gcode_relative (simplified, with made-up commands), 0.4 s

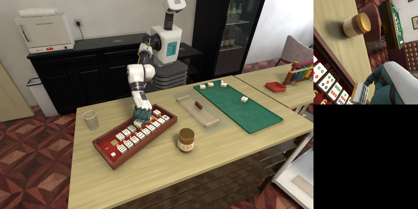R 620 -527 123, 7 -46 -88, 96 28 -7, 21, tips 16 22 124, 15 71 126, 7 45 63, -10 43 56, -22 42 51. Base. Camera 1128 -711 611, -70 39 -60, 50 87 -3

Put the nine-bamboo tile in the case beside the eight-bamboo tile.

G91 G1 X-26.7 Y-84.5 Z-34.8 A0.0 B0.3 C-7.1 S6.5
